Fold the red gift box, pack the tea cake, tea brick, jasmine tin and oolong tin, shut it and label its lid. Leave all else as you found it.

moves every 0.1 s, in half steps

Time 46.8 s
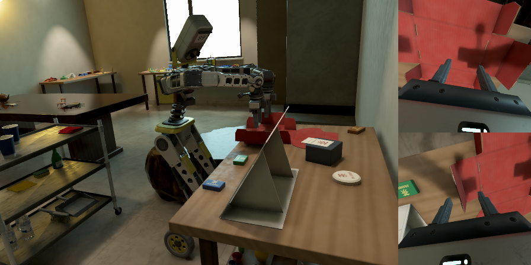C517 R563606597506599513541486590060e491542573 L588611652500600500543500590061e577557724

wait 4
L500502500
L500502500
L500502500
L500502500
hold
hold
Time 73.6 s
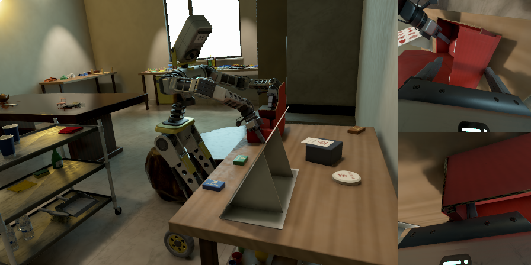C517 R574634612544587479541501591009e502554579 L596612669471564429525577559100e569580765

L478498452482502508500e500516485
L486510471484500508500
L493512484484500508500
L502498494
hold
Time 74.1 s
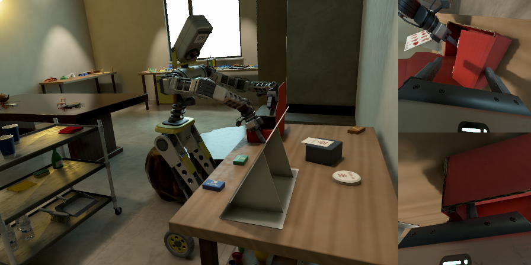C517 R574634612544587480541500591009e502554579 L593611663467554422521584549100e568583763

hold
hold
L505528509510498487460
L510554517521498474460
L509548510525498469460
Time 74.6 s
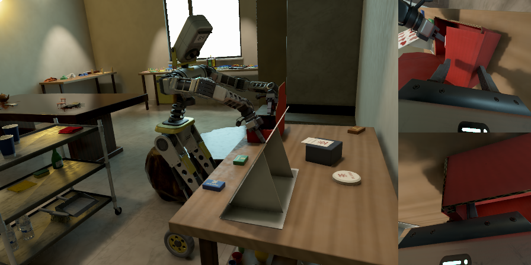C517 R574634612544587480541500591009e502554579 L594616665473562427529578556064e568582764

L505530498525496469481
L502524494526494467500
L502524494526494467500
L505524493526492467500
L505522493526490467500
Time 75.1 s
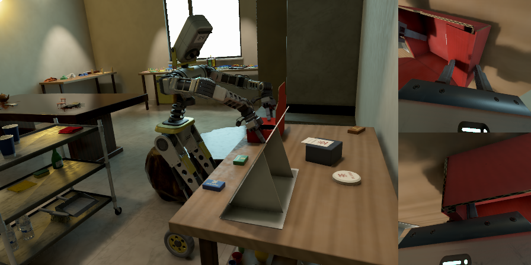C517 R574634612544587480541500591009e502554579 L595623664503584445546547575045e570578763

L507522494525488469500
L507522494525488469500
L508522497525488471500
L508520497522488472500
L508518497521486474500e510500459
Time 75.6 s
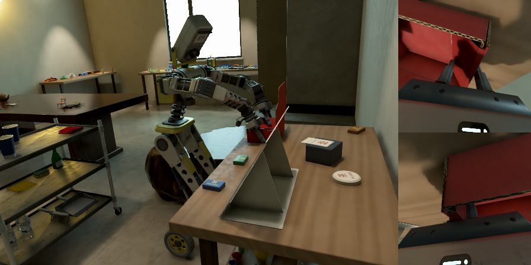C517 R574634612544587480541500591009e502554579 L596627662532588466546517587045e573577754

L507516499521486476500
L506512500514492486500
L504508500506498496500
hold
hold
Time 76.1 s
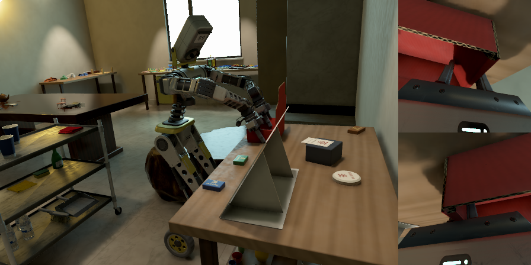C517 R574634612544587480541500591009e502554579 L596628662542587474542506590045e574577748

L510510517506496496464
L517516528510492491500
L514514523509494495500
hold
hold
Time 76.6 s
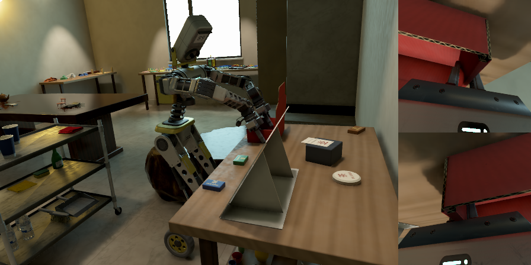C517 R574634612545587480541500591009e502554579 L597629665545586477540504591021e574578749

hold
hold
hold
L507510509
L507508509
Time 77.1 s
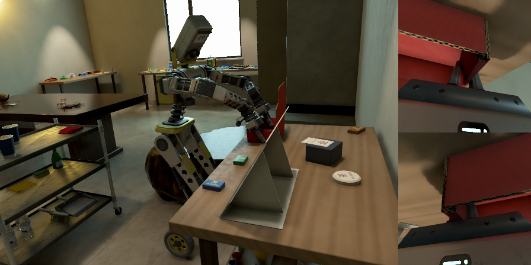C517 R574634612545587480541500591009e502554579 L598629665545586477540504592017e574578750

L507506509
L506506507
hold
hold
L507508505505498498494
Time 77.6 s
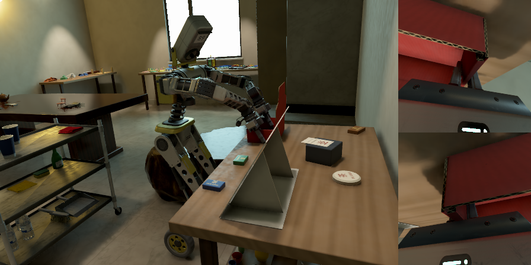C517 R574634612545587480541500591009e502554579 L598629665545586478540503592014e574577750

hold
hold
L505508504
hold
hold
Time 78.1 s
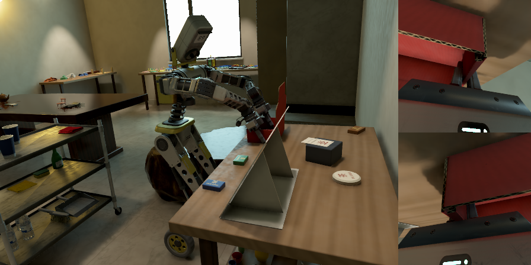C517 R574634612545587480541500591009e502554579 L598629666546586478540502592011e574577750

hold
L505522504
L507536505
L506548507
L505556509
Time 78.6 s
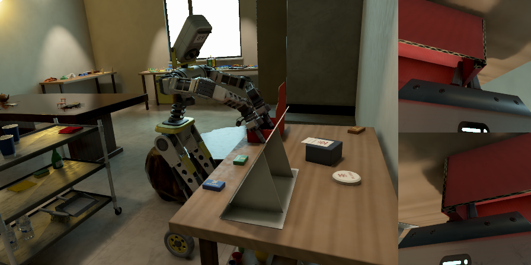C517 R574634612545587480541500591009e503554579 L598631666548585478540501592011e573578750

L504556510
L504552512
L506552513
L505556515
hold
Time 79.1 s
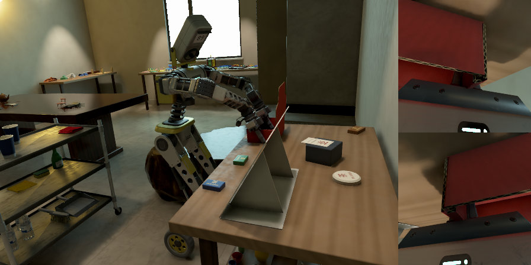C517 R574634612545587480541500591009e503554579 L598633666548585478540501592010e573580750

hold
hold
L506556513
L506558513
L506558513
L506558513
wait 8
L506558511
hold
hold
L505546509
L502534505e500502496
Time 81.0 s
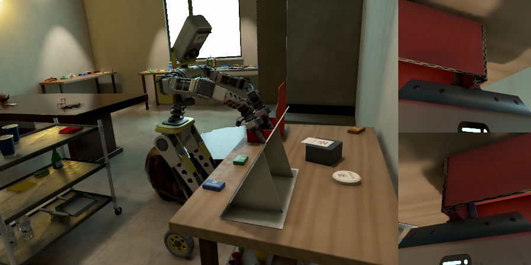C517 R574634612545587480541500591009e503554579 L598633666547586479540501592010e573580749

L503522503504498501500
L502514501
L502512501
hold
hold
L502512501503498499495
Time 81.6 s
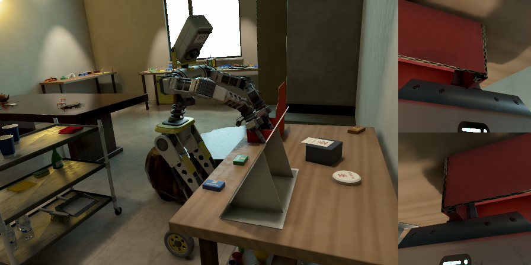C517 R574634612545587480541500591009e502554579 L598633666546587479540501592010e573579749

L502512501503498499495
L503512499500498500495
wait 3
L503502499500500500500
hold
hold
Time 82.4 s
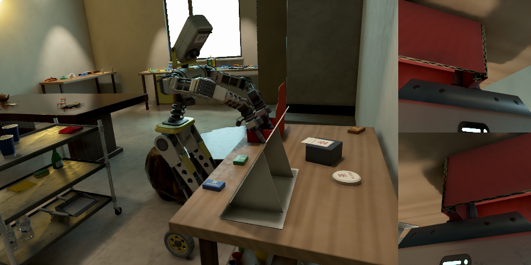C517 R574634612545587480541500591009e502554579 L598633666546587480540500592009e574579749

hold
L503502499500500500508
hold
L503506499
L502516501
L504526501501498498500
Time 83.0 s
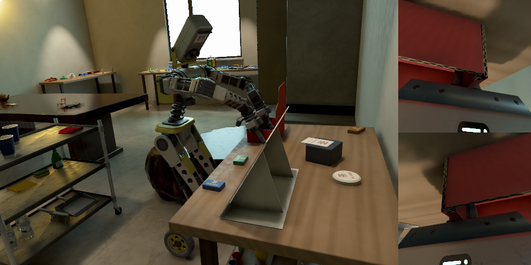C517 R574634612545587480541500591009e502554579 L598633666545587480540500592010e573579749

L503534503
L505540504
L504544506
L506546507
L506546507
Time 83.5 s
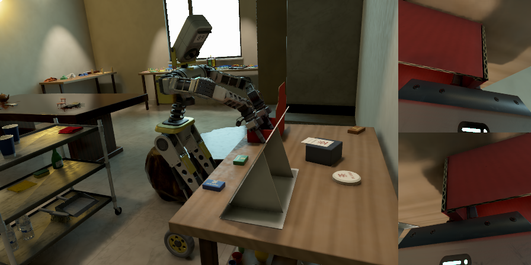C517 R574634612545587480541500591009e503554579 L598634666545587480540500592010e573579749

L506546507
hold
hold
R500488500499498497540 L501518503501498498540
R494456500499496497540 L494486500501498498540
R483414506498498495536 L481440503499498497540e507474503
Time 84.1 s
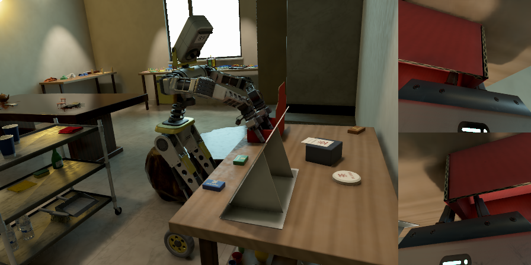C517 R574632612544588481540500592039e501552578 L598634666544588481539500592025e574579749

R464394514499500497500 L467398506498500495520e511456509
R441404508503500508500 L464388514e511452509
R424424497510502519500 L469390513e510454506
R405450485513504531500 L480388507e510450496
R391472477517504539500 L492386503e511444489
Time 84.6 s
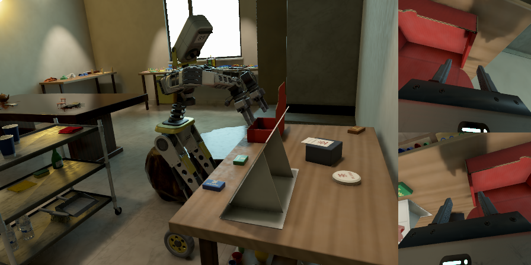C517 R559608613538591484541499591060e487539572 L590607669547586480539500592060e577566750

R383482474520504542500 L497384501
R387482476520504542500e426496474 L498388499
R411486481516502535500e446496485 L500412500
R439492486511502526500 L500442500
R468498494 L502472501
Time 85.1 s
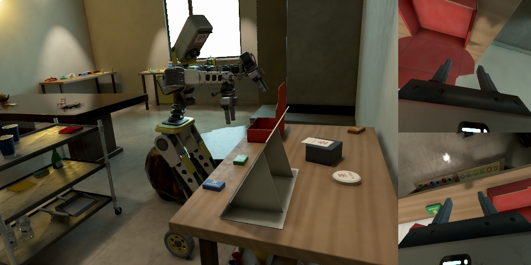C517 R530603607503600499544500590060e471538566 L589578669546586480539500592060e578554747

R490500498502500505500
L500500500
hold
hold
hold
R500502500
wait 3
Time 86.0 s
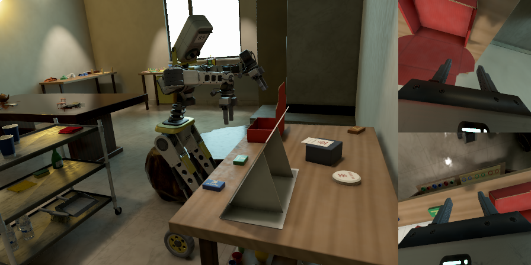C517 R529603607500600500544500590060e470538566 L589576669546586480539500592060e578553746

B500500502
B500500507
B500500514
B500500522
L501502503 B500500530
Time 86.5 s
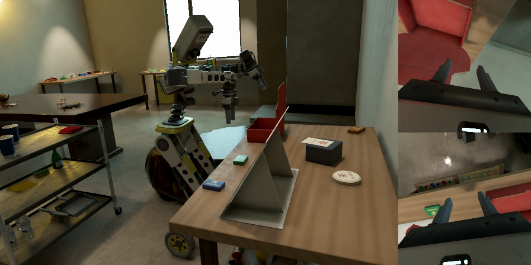C517 R532603609500600500540500592060e475538566 L590576674547586482535500594060e576553751

B500500537
L499500502 B500500544
B500500550
R501500503 B500500556
B500500562
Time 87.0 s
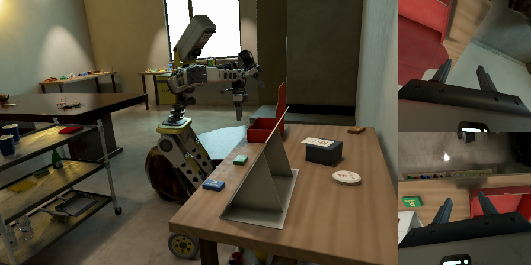C517 R544603620500600500526500597060e497538569 L592576693549586490521500598060e564553769

L501500503 B500500567
B500500571
B500500574
B500500577
B500500580
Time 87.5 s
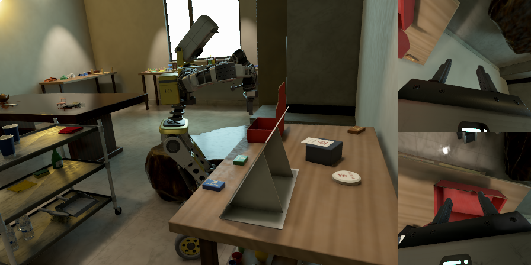C517 R562603645500600500496500600060e530538582 L586576729550586504491500600060e540553792

B500500582
B500500583
B500500583
B500500582
B500500580
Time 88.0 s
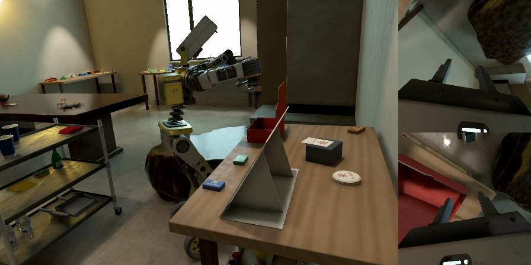C517 R573603677500600500465500594060e561538606 L569576764546586520461500592060e505553809

B500500578
B500500576
B500500573
B500500569
B500500564
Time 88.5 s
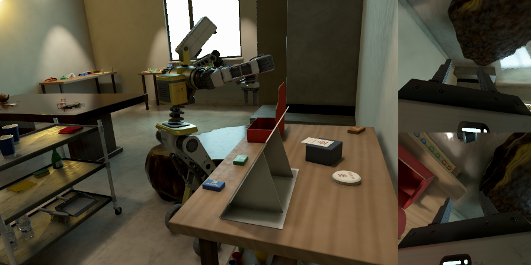C517 R573603707500600500440500580060e582538636 L545576790539586532436500577060e471553815

B500500559
B500500553
B500500547
L501500498 B500500540
R501502498 B500500533
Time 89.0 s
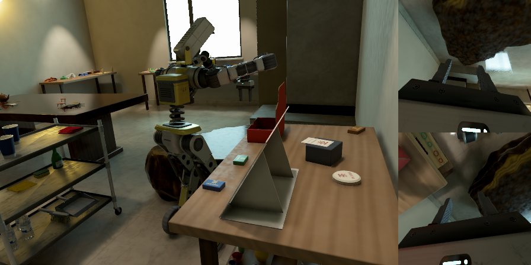C517 R569603726500600500427500568060e591538659 L526576802532586539423500564060e447553813

B500500526
B500500518
L502500501 B500500511
R501500498 L503500499 B499500504
B494500500
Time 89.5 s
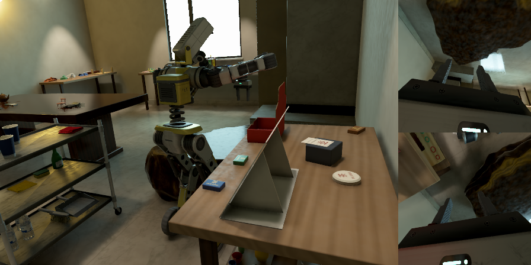C517 R566603733500600500422500562060e593538666 L518576806529586541419500558060e440553811

B485500499
B474500500
L499498497500500500500 B465500500
B457500500
B450500500
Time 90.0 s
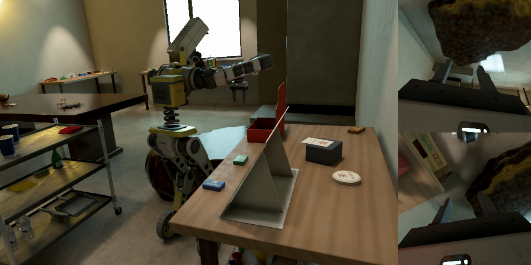C517 R558603723500600500422500562060e583538654 L511577796529587541419500558060e431553800

B444500500
B439500500
B435500500
B433500500
B432500500
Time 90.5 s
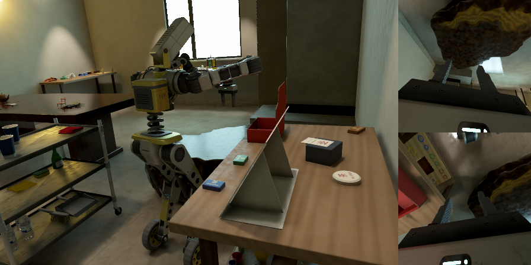C517 R536603694500600500422500562060e562538628 L488576767529586541419500558060e410553773

B432500500
B434500500
B437500499
B442500499
B447500500
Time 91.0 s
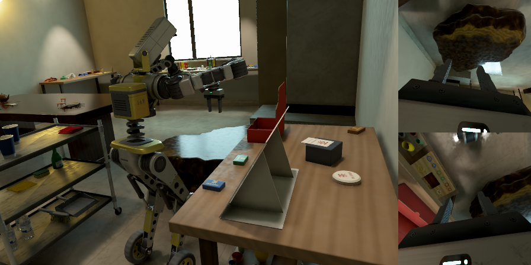C517 R515603668500600500422500563060e540538600 L468576741529586541419500559060e388553745

B454500500
B462500500
B471500500
L501502503 B480500500
B490500500
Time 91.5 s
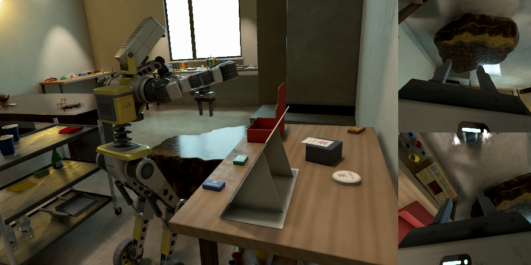C517 R502603652500600500422500563060e528538585 L454576724529586541419500559060e376553730

B497500499
B501500496
B502500491
B502500486
B503500481
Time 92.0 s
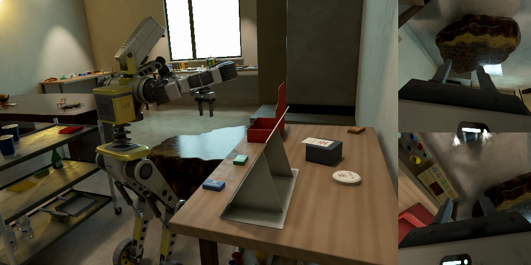C517 R502603649500600500423500564060e527538581 L456577723530586540420500560060e379553731

B504500477
B504500472
B505500468
L501500498 B506500463
R501500498 B506500459
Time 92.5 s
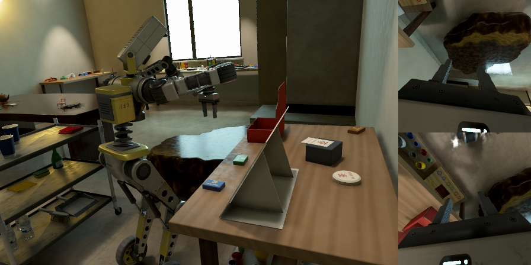C517 R508603639500600500431500573060e525538570 L471577718535586536428500569060e394553735

B507499455
L501498498 B508499451
B509500447
B509500443
B510499440
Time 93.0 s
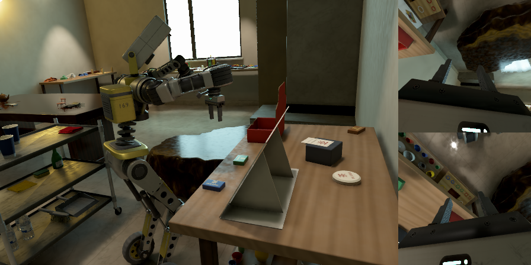C517 R514603622500600500447500584060e518538550 L493577706541587529442500582060e422553737

B510499436
B511499433
L500500500 B511500430
B511500428
B512499425
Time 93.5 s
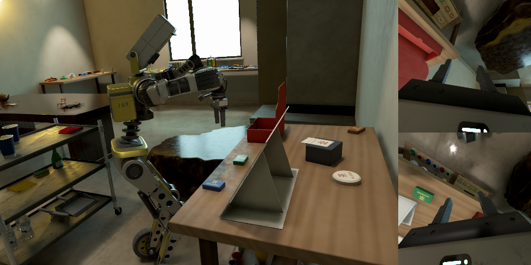C517 R517603597500600500470500595060e502538527 L519576684547587517465500594060e458553733

R501500498500502500500 B513499423
R501500498 B513499421
B513499419
B513499418
B513499416
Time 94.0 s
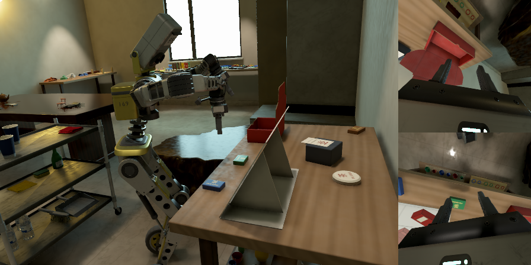C517 R513603568500600500501500600060e478538506 L541576651550587503495500600060e497553715

B514499415
B514499415
B514499414
B514499414
B514499414
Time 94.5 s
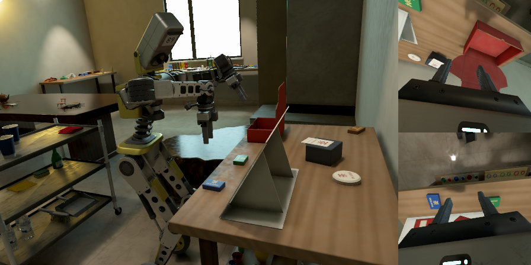C517 R501603543500600500530500595060e445538493 L551577614549587488524500597060e531553685

B514499414
B513498415
B513498416
B513499417
B513500418
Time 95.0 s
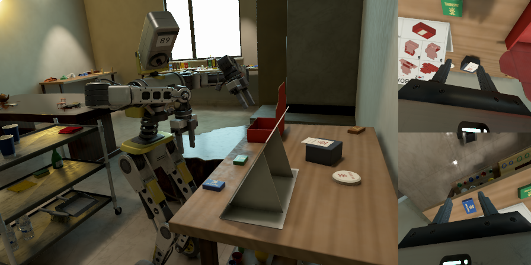C517 R477603518501600500562500579060e411538490 L549576567541587472557500582060e554553645

L500500500 B513499420
B513499422
B513499424
B512499426
B511499428
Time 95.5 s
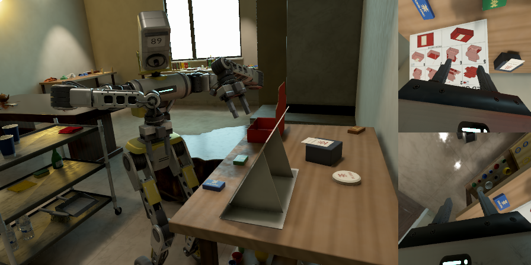C517 R451603506500600500582500557060e380538498 L535577531531587461578500562060e562553604

B511500431
B510500435
L502500501 B510499438
B510499441
B509500445
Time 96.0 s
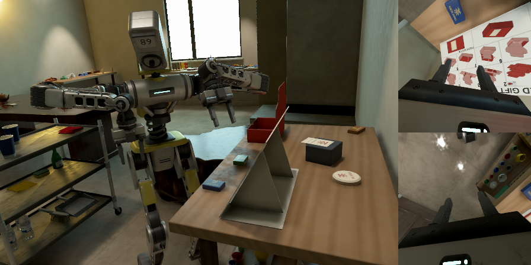C517 R430603501500600500593500537060e357538512 L517576507522587455590500543060e560553569

B508500449
R502500501 L501500503 B508500453
B507499456
B506499460
B505500465
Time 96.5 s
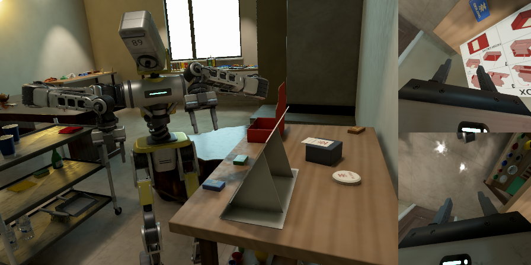C517 R413603501500600500598500520060e343538524 L499577491513587452597500525060e553553546

B505500470
B504500474
B504500479
B503500484
R503500499500498500500 L504500501 B502500488
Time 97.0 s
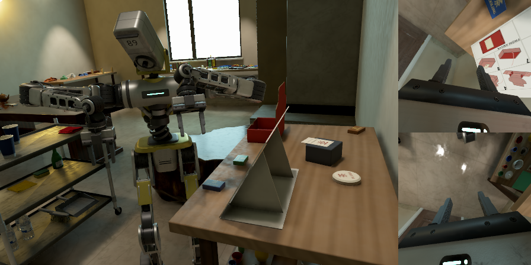C517 R402603503500600500600500509060e337538532 L487577484508587450599500515060e547553534

B501500493
hold
hold
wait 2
R500502500
R500508500e500508500 L500508500e500508500
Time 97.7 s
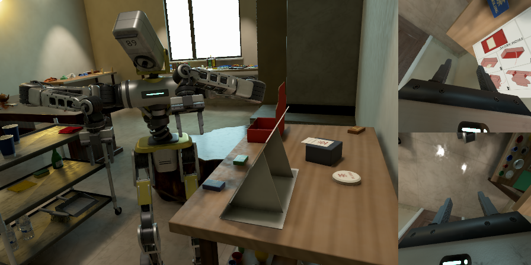C517 R402603503500600500600500509060e336538533 L486576483507586450599500514060e547553532

R500522500e500522500 L500524500e500524500
R500536500e500536500 L500538500e500536500
R500548500e500544500 L500548500e502544501
R500554500e501548498 L500552500e502548501
R500546500e500544500 L500546500e500546500
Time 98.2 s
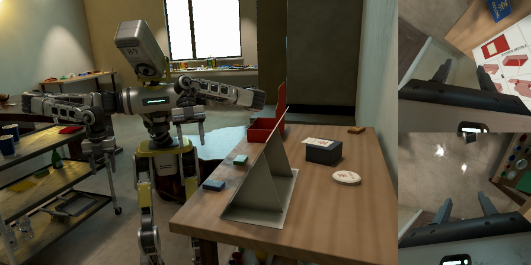C517 R402614503500600500600500509060e336548532 L486587483507586450599500514060e547563533

R500542500e500542500 L500542500e500544500
R500540500e500542500 L500538500e500540500
R500540500e500542500 L500540500e500540500
R500542500e500542500 L500542500e500542500
R500540500e500542500 L500542500e500542500
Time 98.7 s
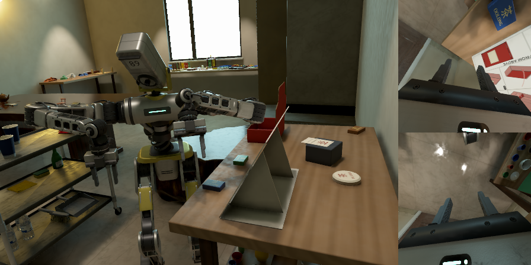C517 R402624503500600500600500509060e336560532 L486598483507586450599500514060e547575533

R500538500e500540500 L500538500e500540500
R500530500e499536502 L500530500e498534499
R500518500e499524502 L500518500e498524499
hold
hold
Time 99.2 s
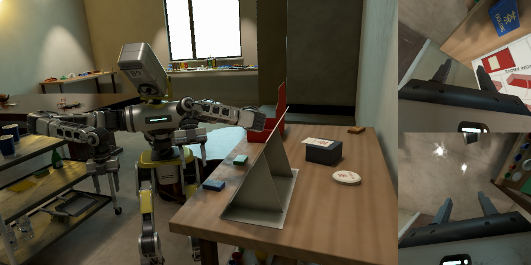C517 R402632503500600500600500509060e336567533 L486605483507586450599500514060e547582532

hold
hold
hold
R500496500 L513474510500500500540e511472511
R500492500 L528446522502500501540e526436528
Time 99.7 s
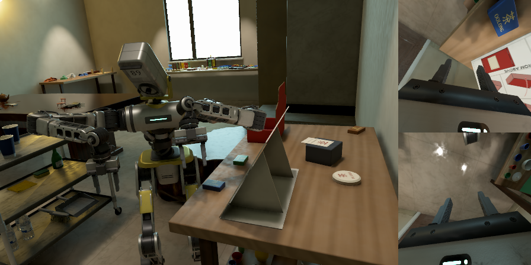C517 R402632503500600500600500509060e336567533 L487603484507587450599500514072e548580533

R500486500 L539418533502500501539e534426539
R500484500 L547404538e533428548
R498484499 L551398540502500501500e530426555
R500484500 L551398540e525428560
R500484500 L550398542503500499500e519428564
